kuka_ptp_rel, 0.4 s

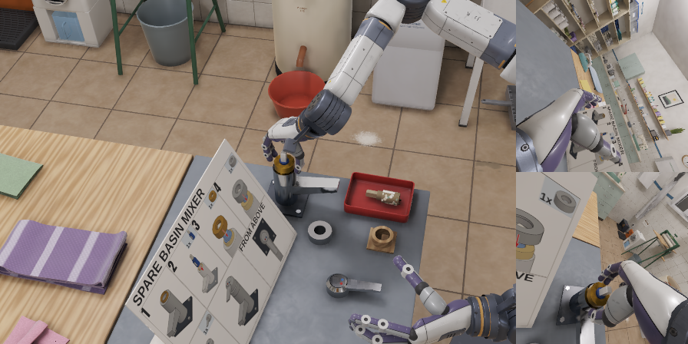R joints 114 38 -124 98 68 -77 107, 623 -259 132, 2 0 -100, 72 -70 2, 57, tips 15 11 124, 24 83 125, 7 83 125, -10 40 66, -21 39 59. L joints 16 16 10 143 22 -68 109, 520 233 337, 72 -67 15, -69 -70 18, 96, tips 15 12 123, 21 -106 124, 4 -106 125, -13 -107 122, -28 -104 102. Torso joints 647. Camera 685 781 1218, 0 -68 -73, -99 8 -7

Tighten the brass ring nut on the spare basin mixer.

R: PTP_REL {A1 -1.07, A2 12.32, A3 2.61, A4 2.64, A5 2.14, A6 24.58, A7 -46.12}
R: GRIP(57.4)
L: PTP_REL {A1 0.20, A2 0.11, A3 0.14, A4 0.00, A5 0.20, A6 -0.20, A7 0.07}
SET_torso({t1 -1.2})
